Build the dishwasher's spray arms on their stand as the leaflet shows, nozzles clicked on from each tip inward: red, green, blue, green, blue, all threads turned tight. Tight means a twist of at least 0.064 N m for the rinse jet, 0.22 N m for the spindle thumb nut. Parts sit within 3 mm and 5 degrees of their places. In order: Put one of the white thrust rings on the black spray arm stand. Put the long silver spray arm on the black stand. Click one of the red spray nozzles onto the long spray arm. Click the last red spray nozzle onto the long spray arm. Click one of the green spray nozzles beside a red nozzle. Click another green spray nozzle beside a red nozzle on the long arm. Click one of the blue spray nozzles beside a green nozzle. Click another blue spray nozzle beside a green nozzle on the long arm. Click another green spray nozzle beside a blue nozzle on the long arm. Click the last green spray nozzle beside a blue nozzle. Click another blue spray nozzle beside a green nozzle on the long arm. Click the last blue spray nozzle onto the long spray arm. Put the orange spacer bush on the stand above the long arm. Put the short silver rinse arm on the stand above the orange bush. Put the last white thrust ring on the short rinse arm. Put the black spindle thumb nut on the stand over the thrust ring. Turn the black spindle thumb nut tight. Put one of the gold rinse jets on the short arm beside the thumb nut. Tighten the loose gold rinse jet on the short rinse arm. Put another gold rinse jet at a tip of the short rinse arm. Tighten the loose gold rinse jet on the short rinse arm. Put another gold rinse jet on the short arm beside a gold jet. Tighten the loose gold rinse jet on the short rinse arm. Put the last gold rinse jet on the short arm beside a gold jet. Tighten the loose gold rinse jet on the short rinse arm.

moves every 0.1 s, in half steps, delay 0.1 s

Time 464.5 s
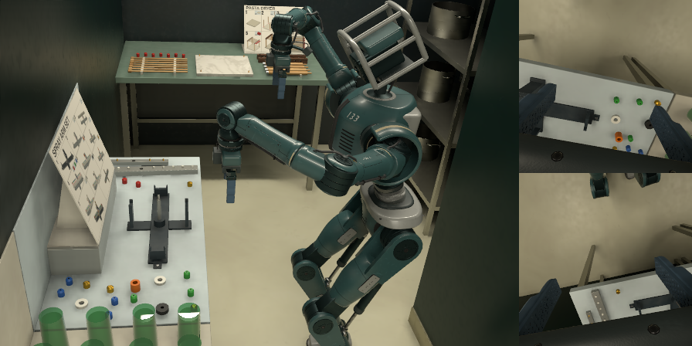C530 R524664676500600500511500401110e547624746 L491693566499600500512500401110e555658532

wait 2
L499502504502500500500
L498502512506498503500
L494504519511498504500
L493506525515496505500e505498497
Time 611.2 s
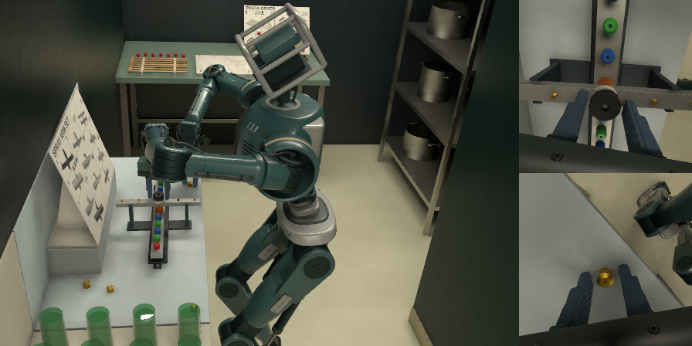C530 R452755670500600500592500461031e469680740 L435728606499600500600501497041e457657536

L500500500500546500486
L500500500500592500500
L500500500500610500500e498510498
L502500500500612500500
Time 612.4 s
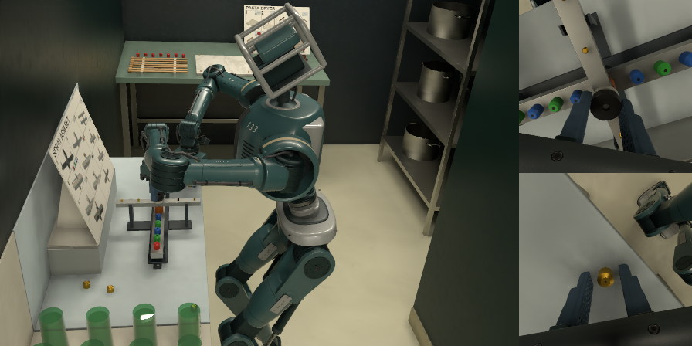C530 R452755670500600500592500461031e469680740 L435728606498600500438499422032e456664534

L503500496498612500500
L503500496498610500500
L503500496498610500500
L503500496498610500500e500500498
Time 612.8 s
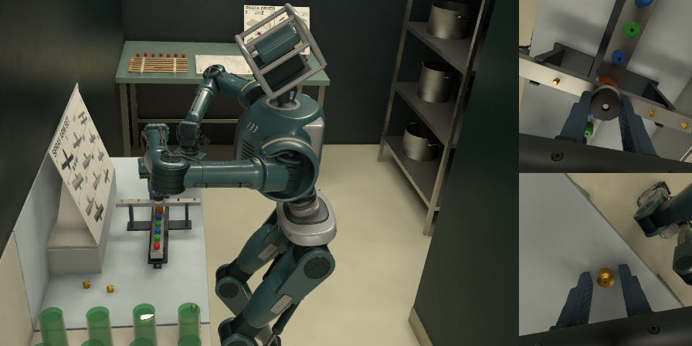C530 R452755670500600500592500461031e469680740 L435728606499600501400499494032e456666534

L501500496498610500500
L501500496498612500500
L501500496498612500500
L501500496498610500500e500502500
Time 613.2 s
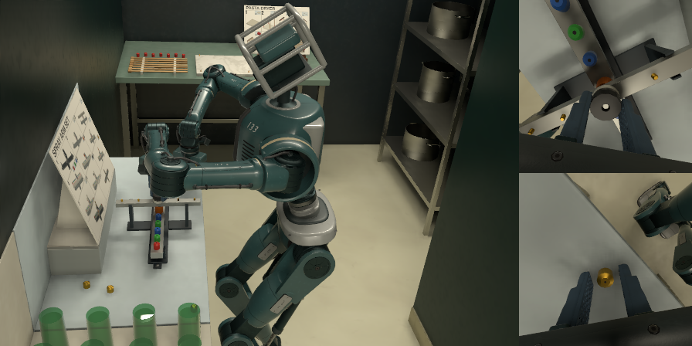C530 R452755670500600500592500461031e469680740 L435728606499600501428499570032e456668534

L500500498498610500500
L500500498498612500500
L500500498498612500500e500500498
L500500498500606500500
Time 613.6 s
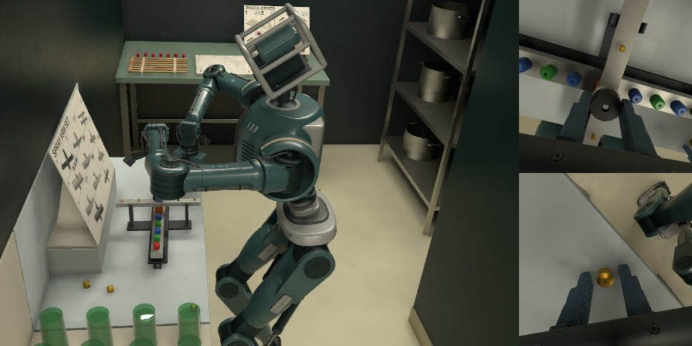C530 R452755670500600500592500461031e469680740 L435728606499600500502500600034e456668534

L500500498500568500500
hold
hold
L500500498500502500500
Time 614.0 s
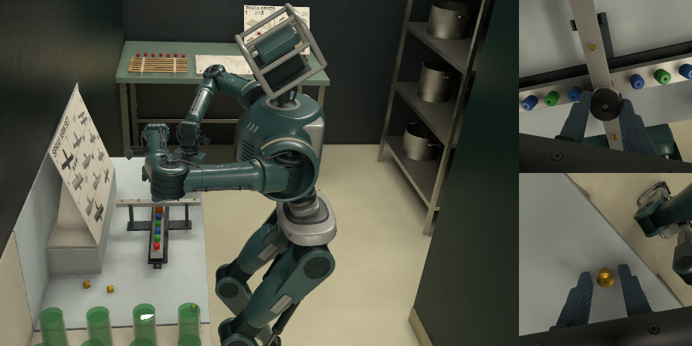C530 R452755670500600500592500461031e469680740 L435728606499600500531500595032e456669533

hold
hold
L500500498500542500500
L500500498500586500500
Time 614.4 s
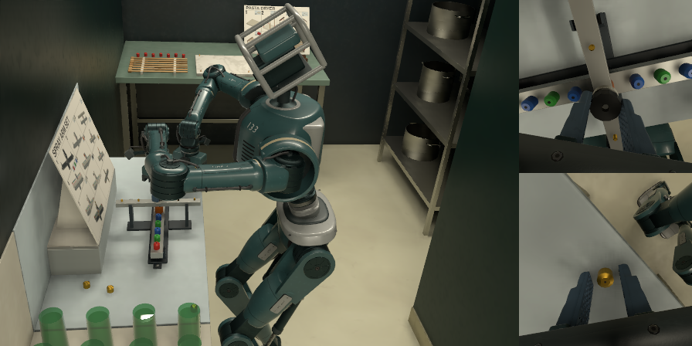C530 R452755670500600500592500461031e469680740 L435728606499600500543500590031e456669533

L500500500498604500500e500498500
L500500500498600500500
L500500500500564500500
L500500502502524500492
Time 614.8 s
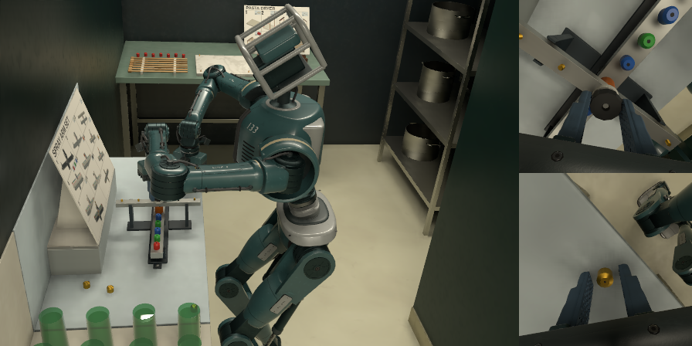C530 R452755670500600500592500461031e469680740 L435728605499600500588501547033e456669533

hold
L500500502500502500504
hold
hold
R500500500500500500469 L500500502500500500511
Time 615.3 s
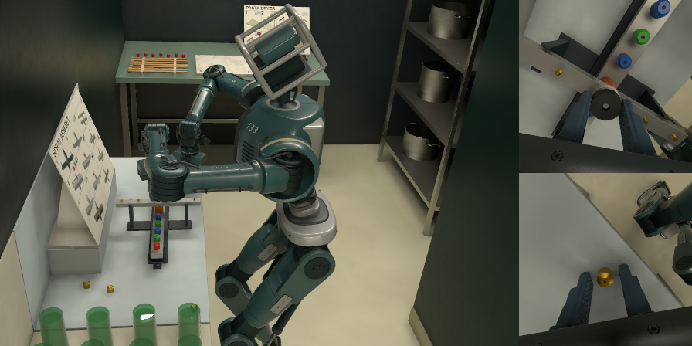C530 R452755670500600500592500461031e469680740 L435728605499600500589501545032e456669533

hold
hold
L500500498
hold
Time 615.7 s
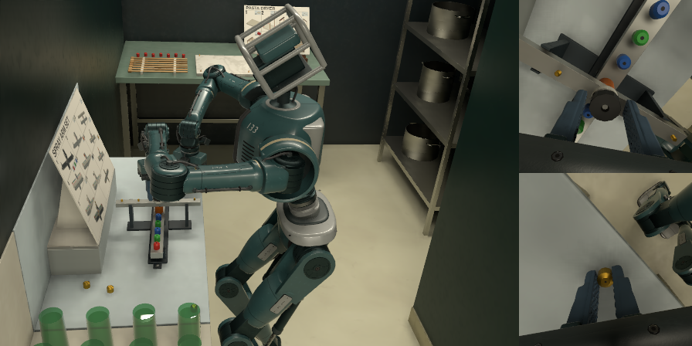C530 R452755670500600500592500461017e469680740 L435728606499600500589501545043e456669534

hold
R500488492500496500500 L500490498
R498462477500490500500 L501472496500496500500
R499444455500474500500 L505464474500484500500
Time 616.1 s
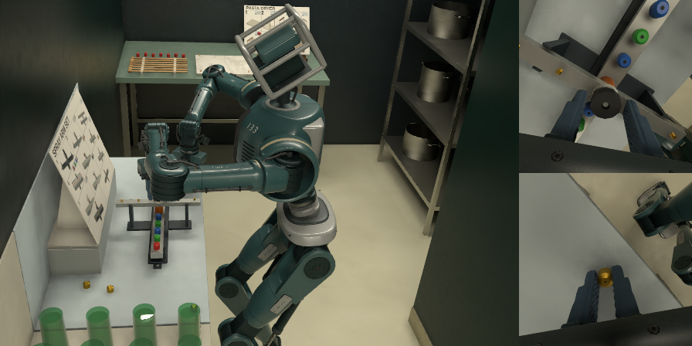C530 R451751667500600500593500465017e467679739 L435726605499600500589501546043e456668533

R497440430500446500500 L512472439500466500500
R498446418500426498500e422474430 L515484411500448500500e542488423
R497454420500422498500e435470428 L515492401500434500500e551492418
R498460428500422500500 L511498404500426500500e556498421
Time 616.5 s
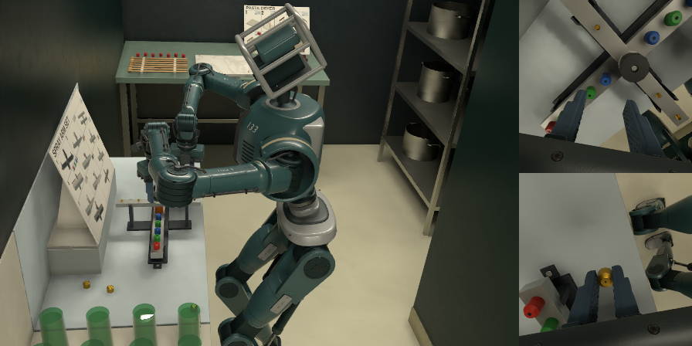C530 R451740651500600500599500513017e453674725 L438721588499600500567501574043e465666518

R497464434500422500500 L505500411498426498500e554500433
R497466434500422500500 L500502416498426498500e552500443
R499466435498420500500 L497506420498426500500e551504449
R499466433498420500500 L495508424498426500500e547506456
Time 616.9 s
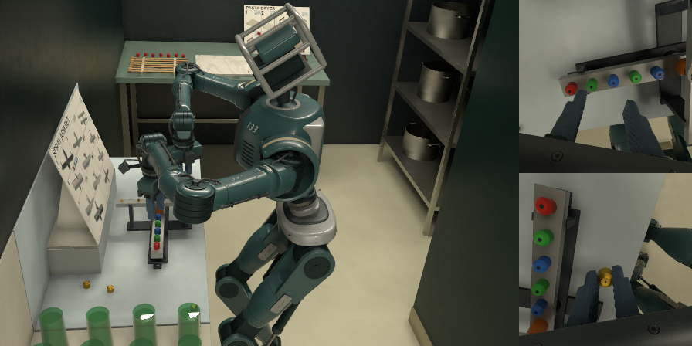C530 R450732637500600500575500567017e444669710 L439722570499600500516500599043e476666505

R498466428498422500500 L490510427498426500500e544508462
R497466422500422500500 L484512427500426500500e541506469
R497462414500422500500 L479514431500426500500
R497466414498434500500 L474516434500424500500
